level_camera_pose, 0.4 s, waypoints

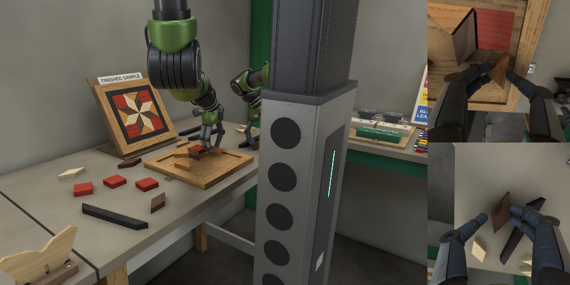R 177 398 1121, 0 100 0, -96 0 28, 38, tips 0 -28 145, 12 27 146, -12 27 147. L -5 381 1028, 1 100 0, 63 0 78, 23, tips 0 20 145, 12 -19 146, -12 -20 146. Base. Camera 426, 0 34 94, 100 1 0
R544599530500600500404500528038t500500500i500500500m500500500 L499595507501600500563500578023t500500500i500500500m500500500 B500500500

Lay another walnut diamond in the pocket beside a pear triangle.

R544601530500600500404500528039t500499500m500502500 L499598507501600500563500578008t500497499i500502499m500502499
